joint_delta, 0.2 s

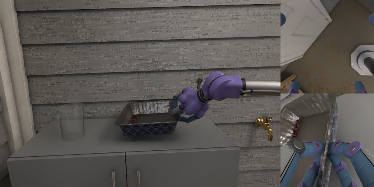R joints -16 58 122 30 -66 -108, 590 -485 96, 77 -25 -59, -58 11 -81, 14, tips 0 -18 179, 13 0 179, 2 15 179, -14 0 179. L joints 42 112 142 -103 111 -45, 350 371 440, 38 14 -91, 57 -82 11, 195, tips 0 110 179, 110 0 179, 0 -110 179, -110 0 179. Camera 162 272 385, 63 -74 -22, -77 -64 -3

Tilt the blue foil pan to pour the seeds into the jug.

R498510501502502508497t500502499i498500499m498498499r502500500 L500501500500500500500
